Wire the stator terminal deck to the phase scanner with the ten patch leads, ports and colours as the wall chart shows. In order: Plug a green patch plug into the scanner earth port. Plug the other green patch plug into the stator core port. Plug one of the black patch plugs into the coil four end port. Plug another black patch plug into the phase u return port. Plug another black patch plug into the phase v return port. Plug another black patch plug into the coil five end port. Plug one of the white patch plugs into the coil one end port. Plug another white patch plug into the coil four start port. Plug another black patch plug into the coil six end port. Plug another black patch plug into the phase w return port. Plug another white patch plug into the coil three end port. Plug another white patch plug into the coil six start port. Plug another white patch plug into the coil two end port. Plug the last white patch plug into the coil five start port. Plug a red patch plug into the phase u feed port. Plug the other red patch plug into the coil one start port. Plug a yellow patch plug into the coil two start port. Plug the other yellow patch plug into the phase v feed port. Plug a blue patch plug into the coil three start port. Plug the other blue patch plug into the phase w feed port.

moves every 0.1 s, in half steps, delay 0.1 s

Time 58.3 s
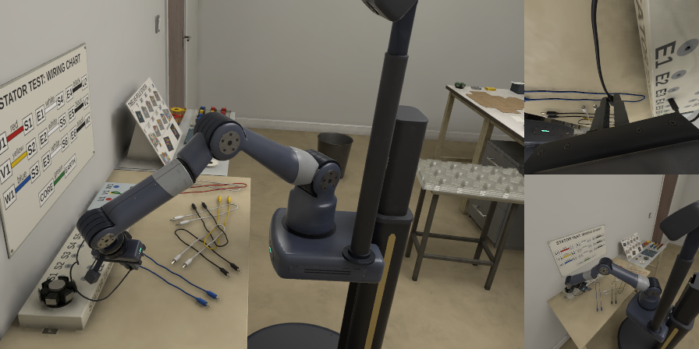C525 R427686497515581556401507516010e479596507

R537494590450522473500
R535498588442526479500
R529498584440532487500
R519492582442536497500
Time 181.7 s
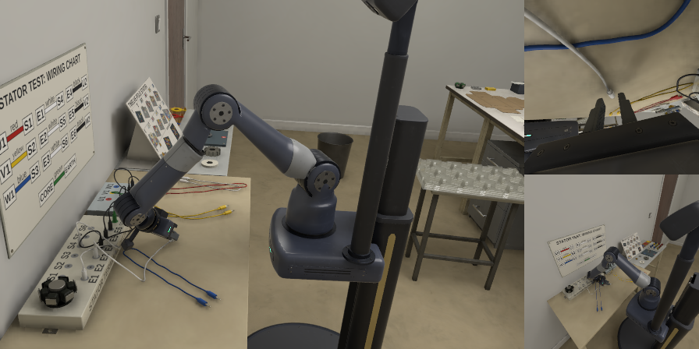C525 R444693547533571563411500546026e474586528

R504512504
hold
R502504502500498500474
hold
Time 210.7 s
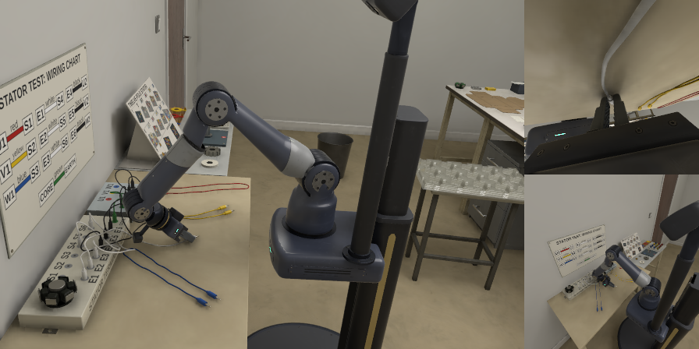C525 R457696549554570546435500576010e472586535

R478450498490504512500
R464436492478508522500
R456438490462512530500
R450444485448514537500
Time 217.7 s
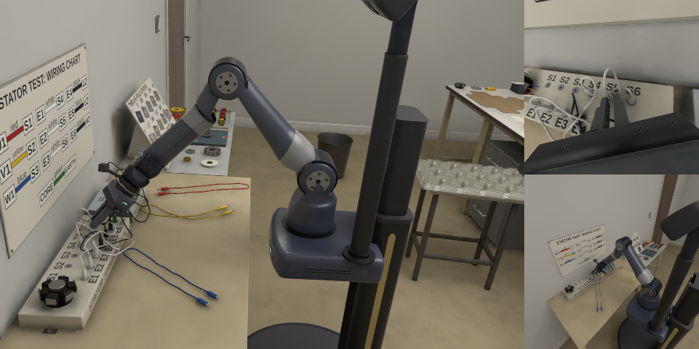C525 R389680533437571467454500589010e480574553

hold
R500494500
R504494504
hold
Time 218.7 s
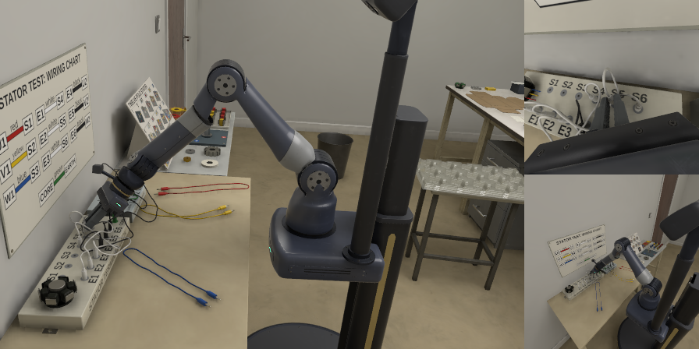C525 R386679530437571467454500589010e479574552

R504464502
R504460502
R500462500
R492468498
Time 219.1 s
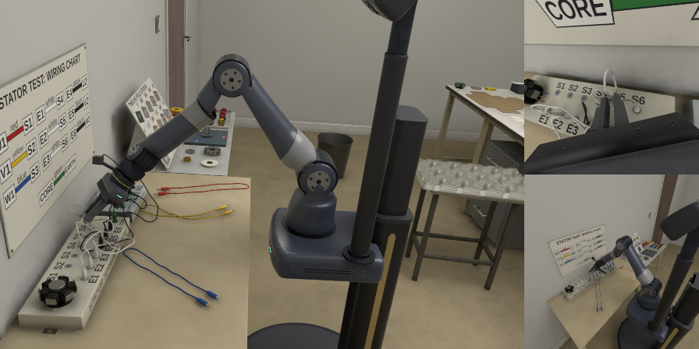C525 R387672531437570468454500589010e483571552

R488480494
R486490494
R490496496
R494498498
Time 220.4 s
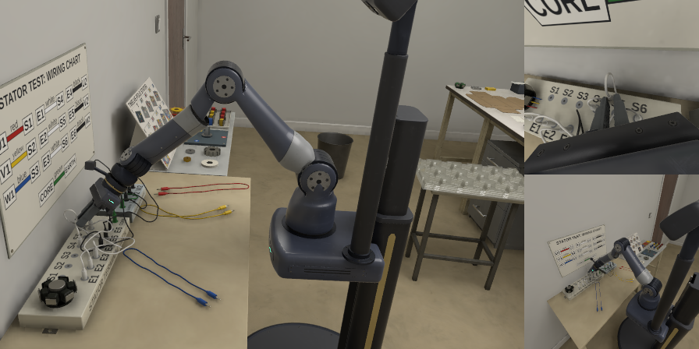C525 R382678529437571467454500589010e478575551

R518510504
R526502506
R530498508
R526498510
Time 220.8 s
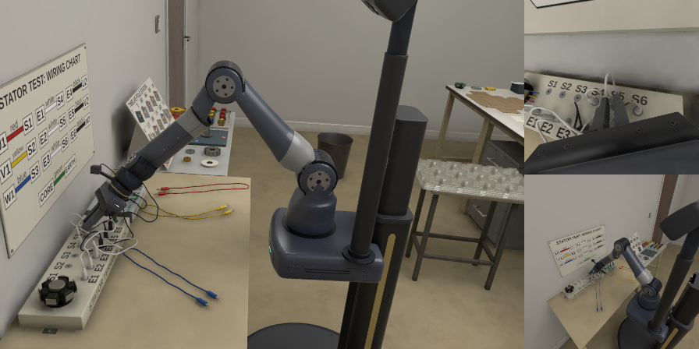C525 R386680530437570467454500589010e478575552

R512498506
R500498500
R494498496
R494498496
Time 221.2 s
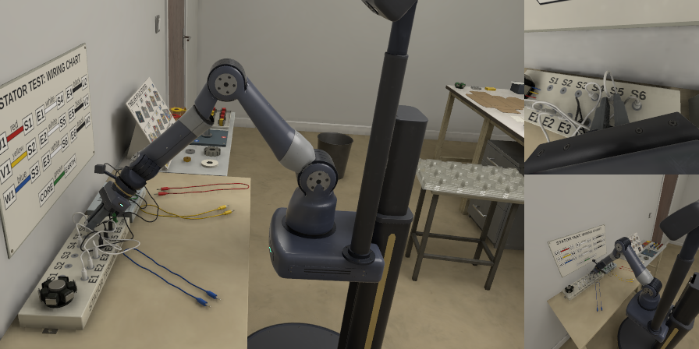C525 R387680531437571467454500589010e479574552

R496496498
hold
hold
R502498500
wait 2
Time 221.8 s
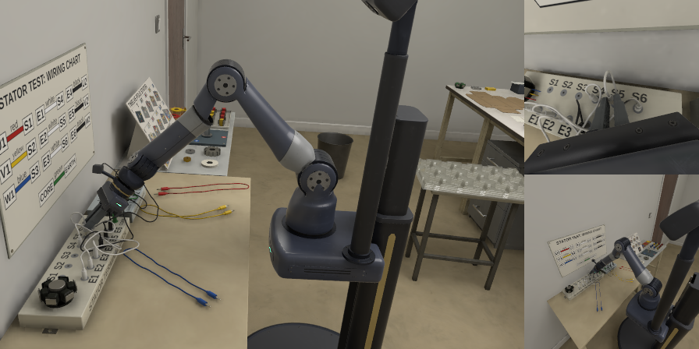C525 R386679530437571467454500589010e479574552

R500500502
hold
R500504502
R502508502
R502510502
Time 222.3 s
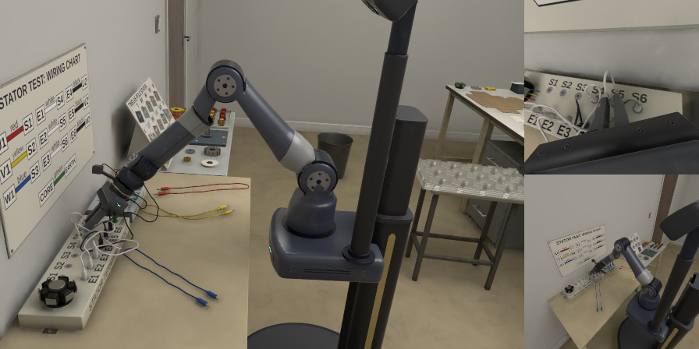C525 R386680530437571467454500589010e478575552

R502510502
hold
hold
R502504500
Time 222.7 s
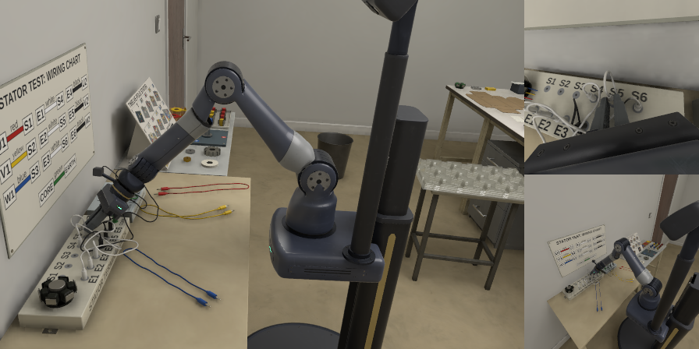C525 R386682531437570467454500589010e478576552

hold
R502506500
R502512500
R502520500
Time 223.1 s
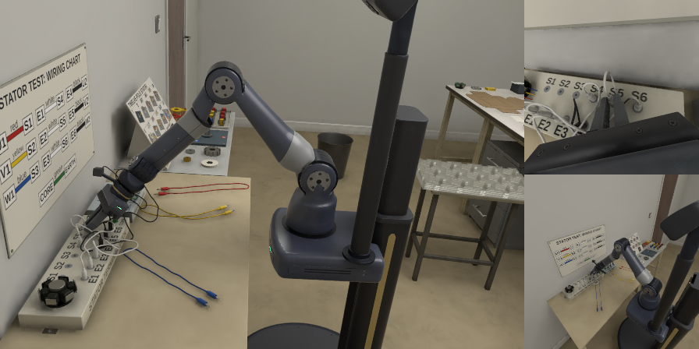C525 R386682531437570467454500589010e478576552

R502524500
R502526500
R502526500
hold
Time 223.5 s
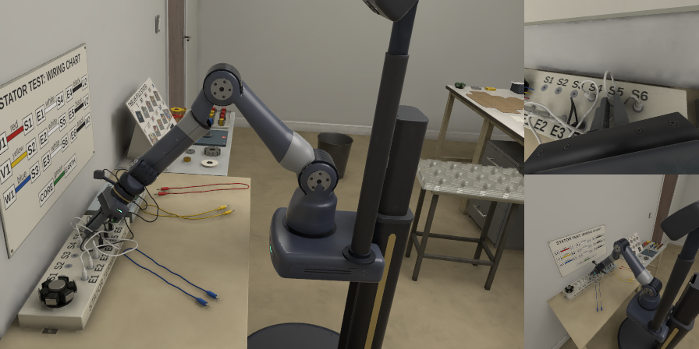C525 R386684531436570467454500589010e476578552

hold
R502506500
R502498500
R502496500502500498500
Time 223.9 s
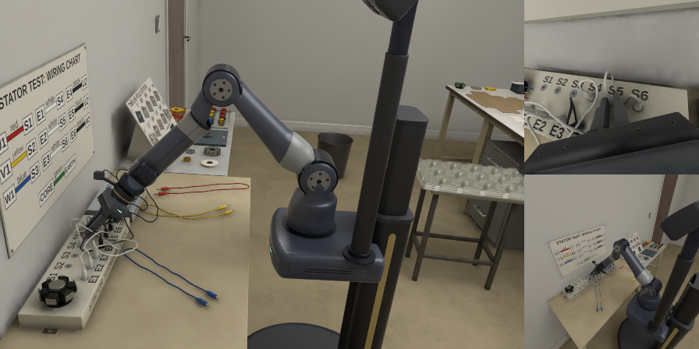C525 R386684531436570467454500589010e476578552

hold
hold
R502496500500500502515
hold
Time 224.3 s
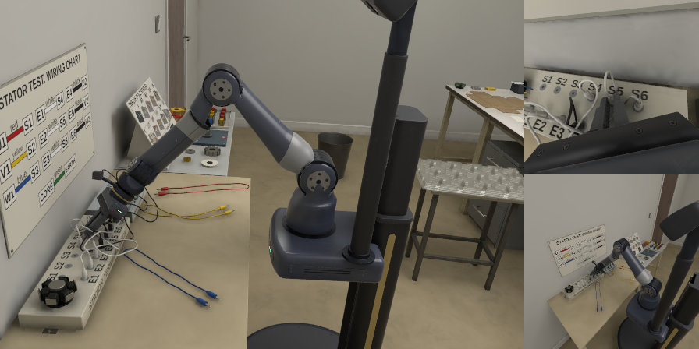C525 R386684530437571468454500589010e476577552

R502496500500500500500
hold
R504498502
R512488506
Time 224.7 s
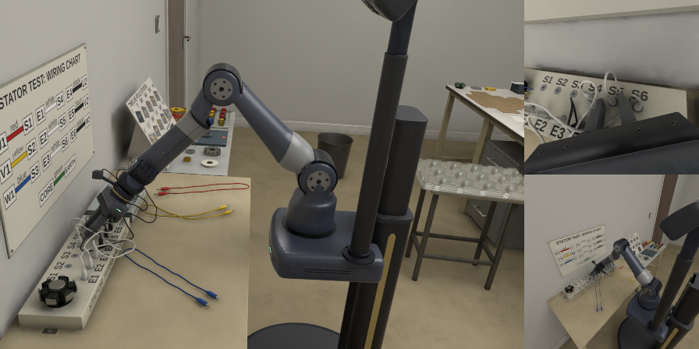C525 R386684530437571468454500589025e477577552

R522476510
R536458516
R544440524
R544422526494506498500
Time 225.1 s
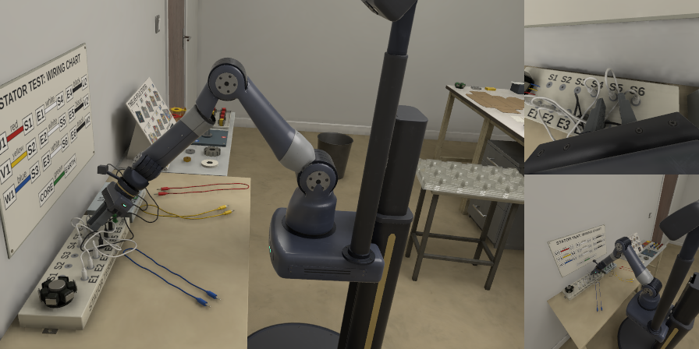C525 R389680532437571468454500589025e481572553

R542414528488514494500
R539430546478528488500
R539454566466542482500
R533476570460548480500
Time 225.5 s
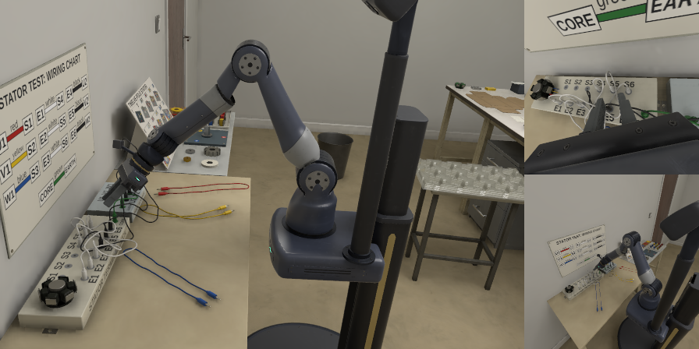C525 R400662540437571468465510593025e496560556

R529488568458550480500
R527494566456552480500
R527496562456552480500
R527496562458552480500
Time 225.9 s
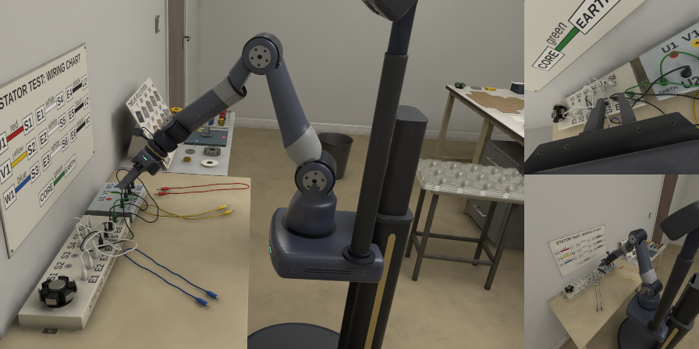C525 R406659555436571470506543590025e502557562

R527496564456552480500
R527496562456550482500
R527496564456552482500
R527496562458552482500
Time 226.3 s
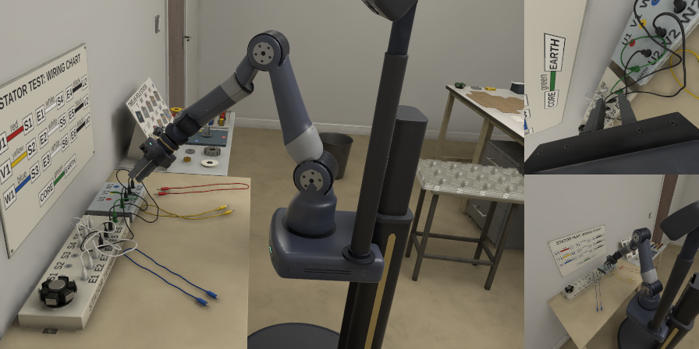C525 R412658569435571472545565561025e506556567

R527496562456552482500
R527496564456552482500
R527498562456552482500
R527502562456552484500
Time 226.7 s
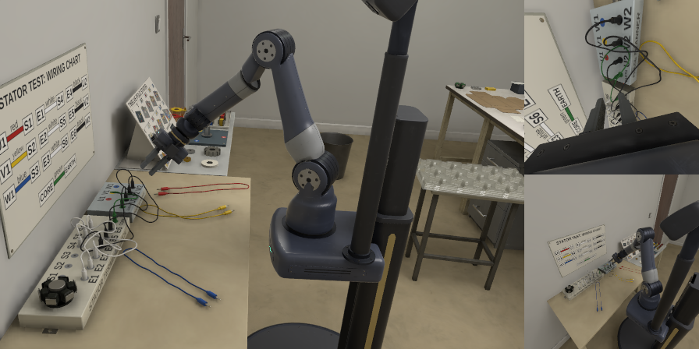C525 R418657583434571474570570515025e509555572

R527506562456552484500
R525512560456552484500
R525520558456550484500
R525528556456552484500
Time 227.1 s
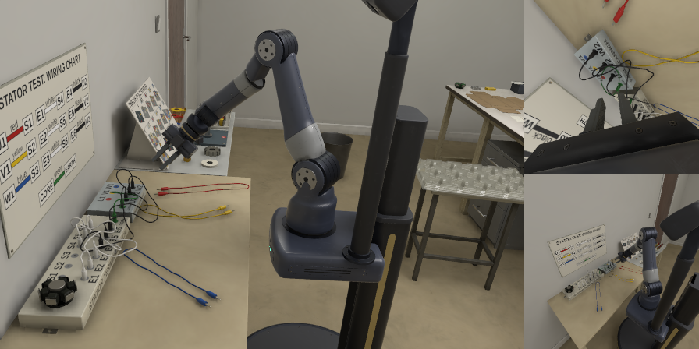C525 R424659597434571476574557463025e511556578

R523534556456552486500
R521540552456552486500
R521548548456550486500
R521560548460546488500
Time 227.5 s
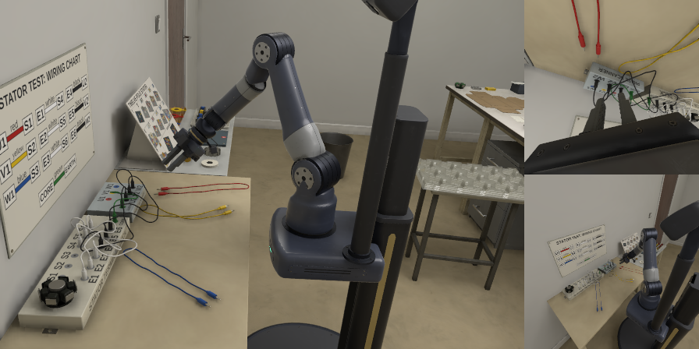C525 R429666609433571478555528422025e509560587

R521568546466540490500
R518562538478528494500
R512548526490514496500
R508532516496504498500
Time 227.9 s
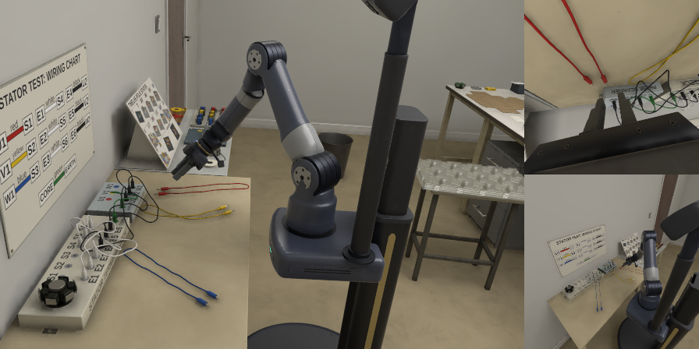C525 R433680619432570480531502405025e505568598

R506522510498502500500
R504512504
R502504502
hold
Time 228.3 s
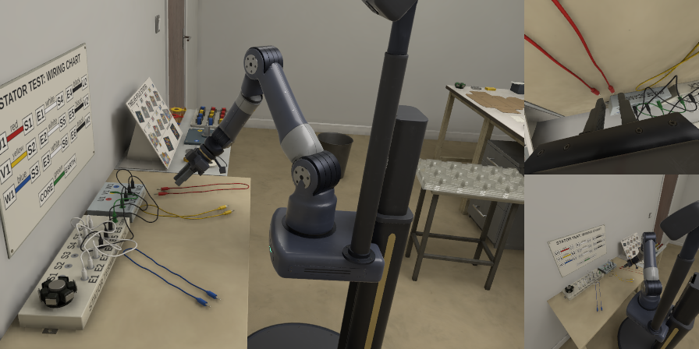C525 R434686622432571480528500404025e503572602

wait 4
R500500498
hold
R500500498
hold
hold
R492504496
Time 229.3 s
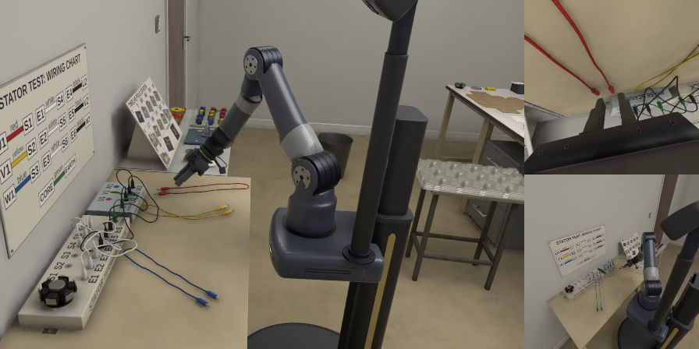C525 R434686622432571480529500404025e503572602

R480510492
R466518490500498500500
R460524488
R458530488500498500500
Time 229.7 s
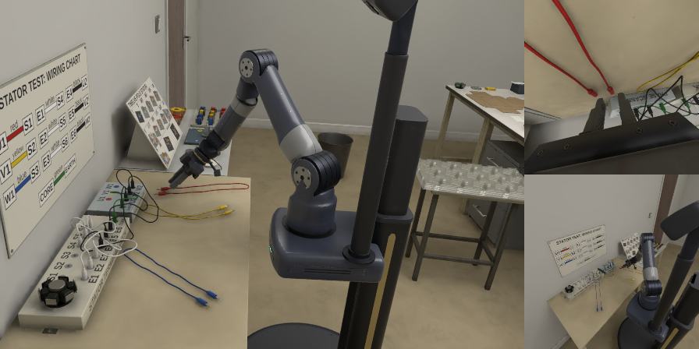C525 R428689620432571479529500404025e500574602

R464532490
R478528494
R492522496
R500512498
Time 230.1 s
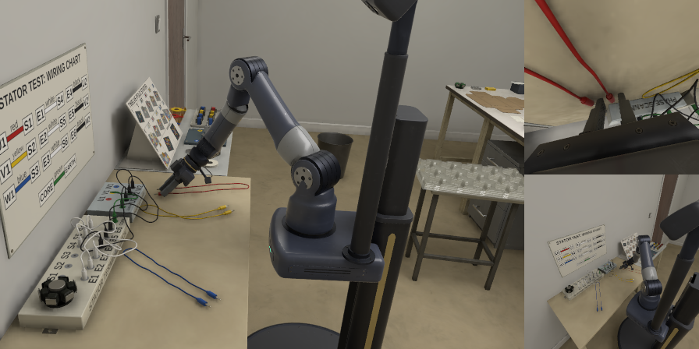C525 R422695618433571479530500405025e493580603

hold
R502506498500500498475
hold
hold
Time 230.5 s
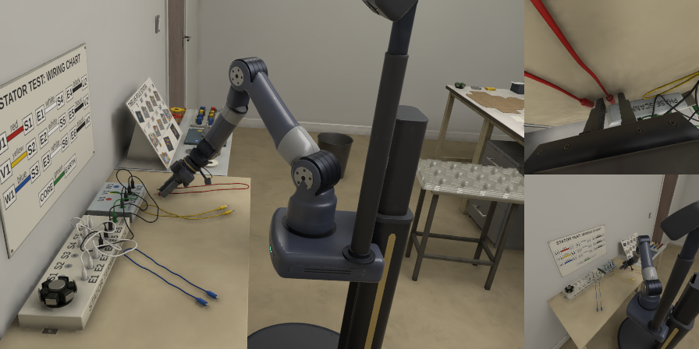C525 R422696618432570479530500405022e492581603

hold
hold
hold
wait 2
R504490498
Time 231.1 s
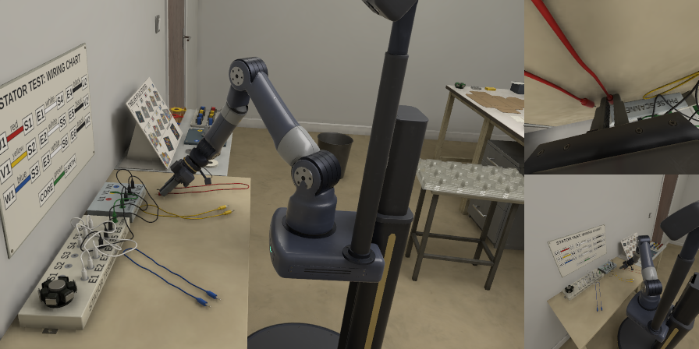C525 R422696618432571479530500405010e492581603

R508472498
R512444498502498500500
R514426498506492502500
R508422494522476508500
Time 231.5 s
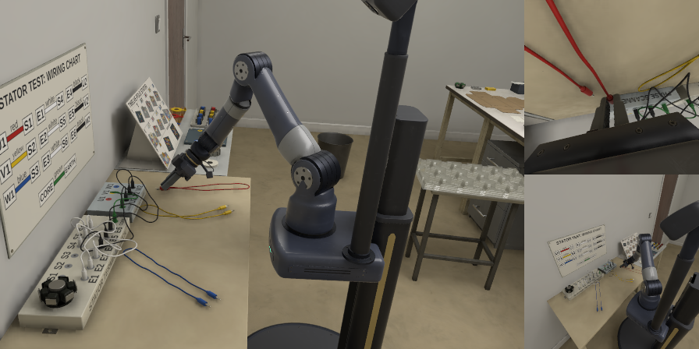C525 R423690618433571479530500405010e496576601

R498430488538458512500
R486446482544448514500
R478462480544448514500
R476470478546448517500
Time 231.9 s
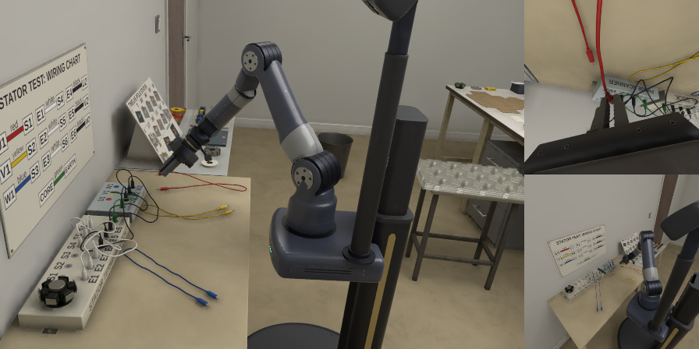C525 R422674615433571477558530424010e501568594

R476474478546448517500
R476476476546448517500
R474478476544446516500
R474478476544448516500
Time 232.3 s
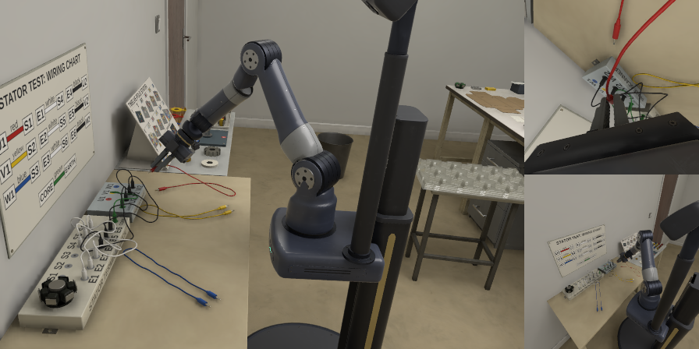C525 R416669610434571475575558467010e501566590

R474480478544448518500
R472480476544448518500
R472484476544448518500
R472484474546448519500
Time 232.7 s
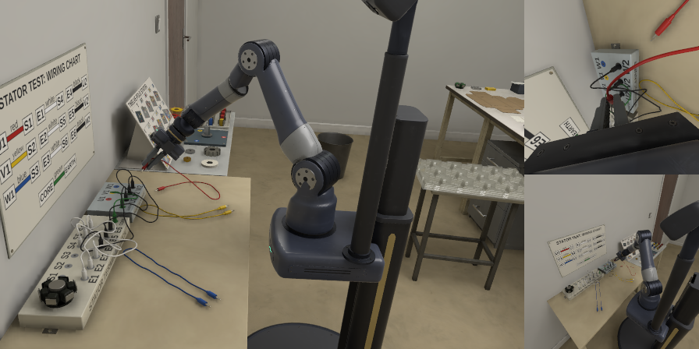C525 R410665605435571473569570519010e500565586

R472484474544448518500
R470486474544448520500
R470488476544446520500
R470490476544448520500
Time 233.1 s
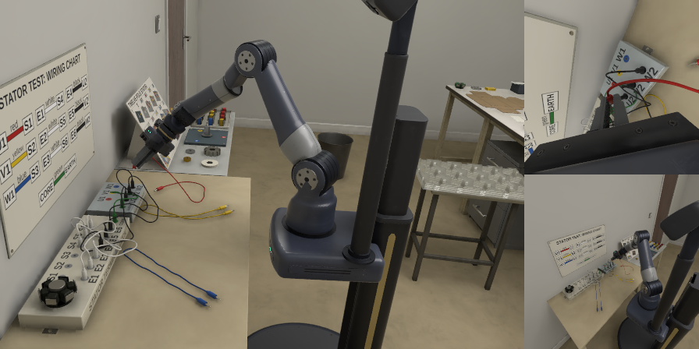C525 R403662599436571471541564565010e497565584

R470494476544448520500
R468502474544446520500
R468508476544448522500
R468514478544448522500
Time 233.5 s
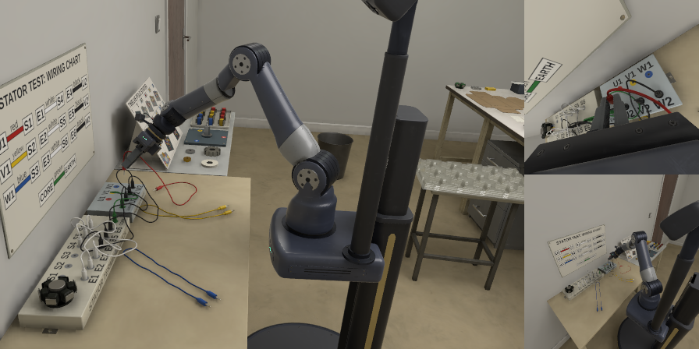C525 R396661594437571469500539592010e493567582

R470522480542450522500
R468538480540452520500
R468552480534460518500
R476554484520476510500
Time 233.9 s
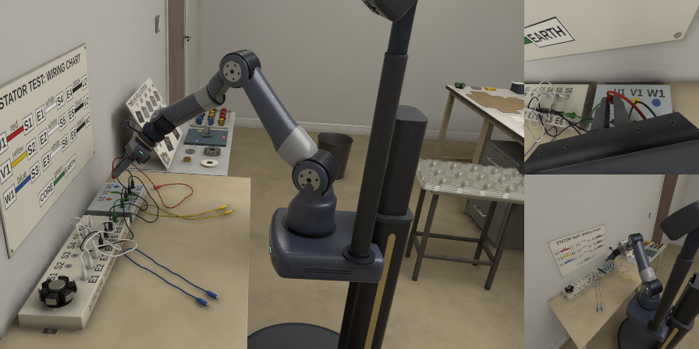C525 R389668589437571468461507592010e487572581

R486548492508490504500
R494534496
R498520498
R500510500
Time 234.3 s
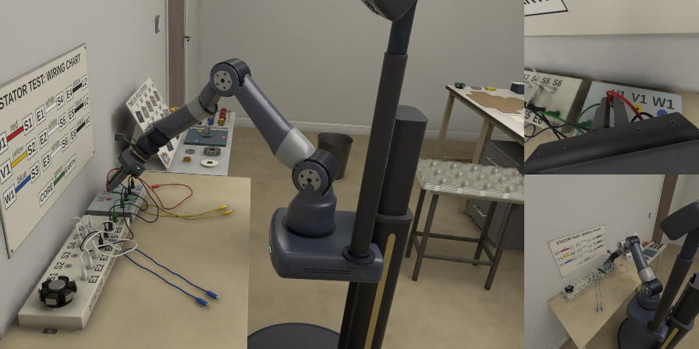C525 R386678587438571467453500588010e480579582

hold
R502500500
hold
hold
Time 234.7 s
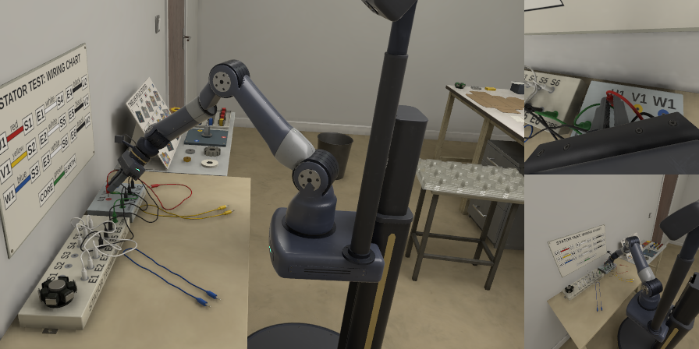C525 R385679587437571467454500589010e480580582

hold
hold
hold
hold
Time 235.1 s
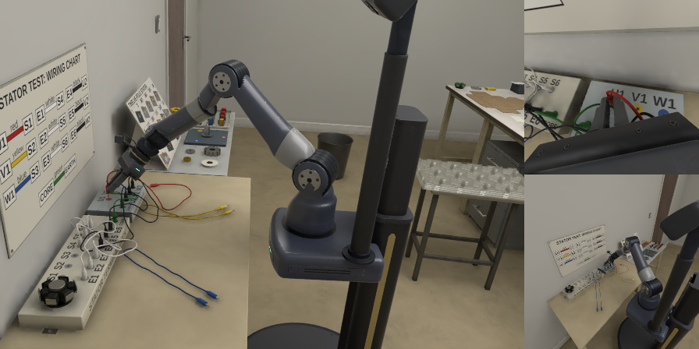C525 R385679587438571467454500589010e480580582

hold
hold
R502502502
R502506504
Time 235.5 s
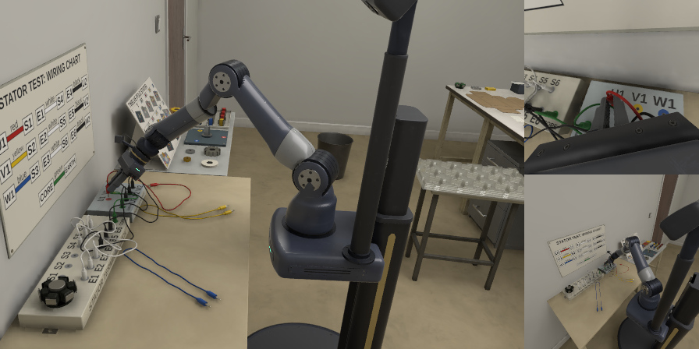C525 R385679587438571467454500589010e480580582

R502510502
R502510500
R502510500
R502508500
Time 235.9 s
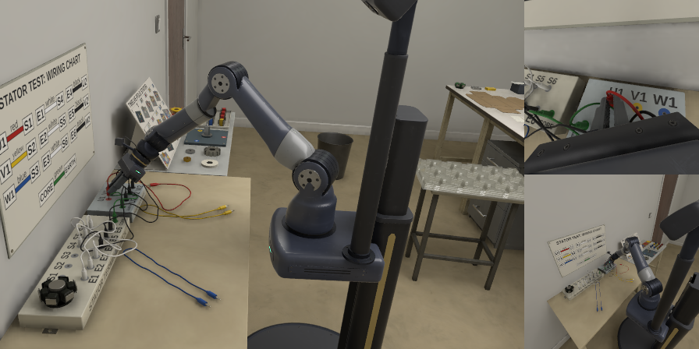C525 R385681588438571467454500589010e479582583

R502506500
hold
hold
R502512500
R502520500
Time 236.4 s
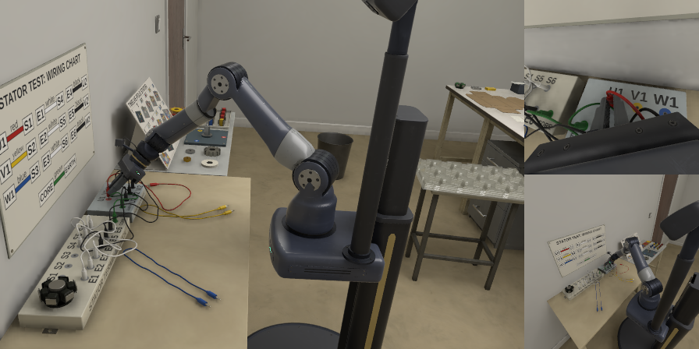C525 R385682587437570467454500589010e478582583

R502524500
R502526500
hold
hold
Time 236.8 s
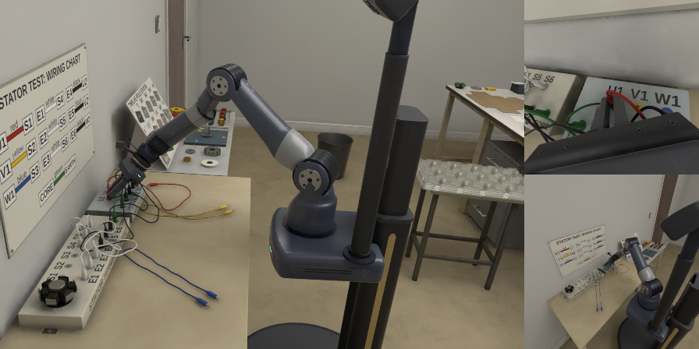C525 R385685587437570467454500589010e477584584

hold
R502506500
R502498500
R502496500
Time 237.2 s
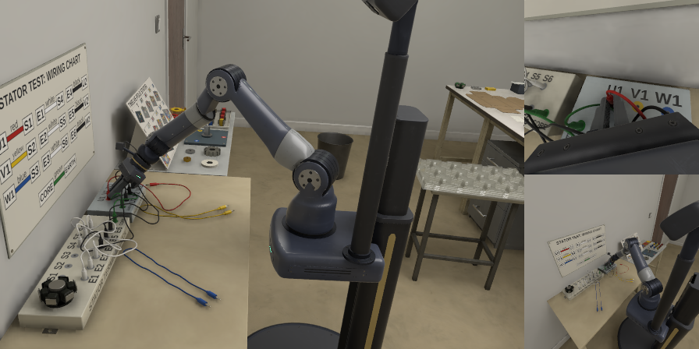C525 R385685587437570467454500589010e477584584

hold
hold
R502494502500500500516
hold
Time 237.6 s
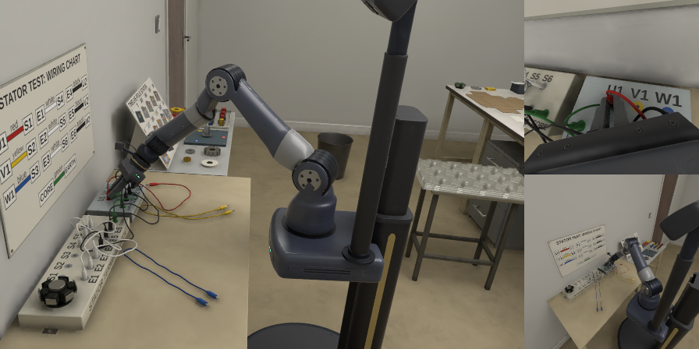C525 R385685587438571467454500589010e477584583

R504496500
hold
R508494502
R516482506
